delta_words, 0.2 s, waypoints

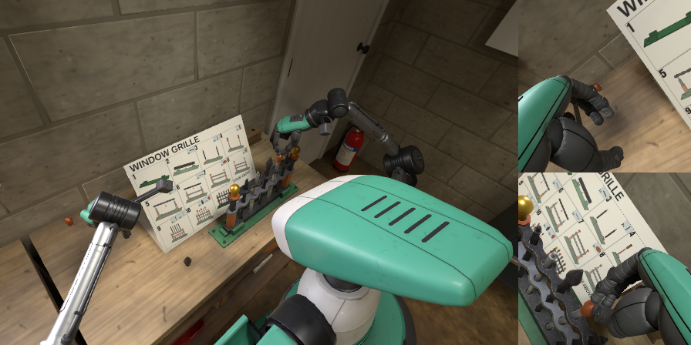R 153 550 640, -2 100 -2, -97 -2 24, 0, tips 15 41 123, 23 53 125, 6 55 124, -10 40 65, -21 39 59. L -244 601 359, 1 100 1, 71 1 -70, 35, tips 15 -22 124, 24 -72 125, 6 -72 125, -10 -40 66, -22 -39 59. Base. Camera 815, 11 71 69, 99 -15 0

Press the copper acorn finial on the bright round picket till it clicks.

R down 2 tipaway 0 open 2t500498501i500503501m500500501r500501500l500501501 L right 0t500500500i500500500m499499500r500500499l500500500 B500500500
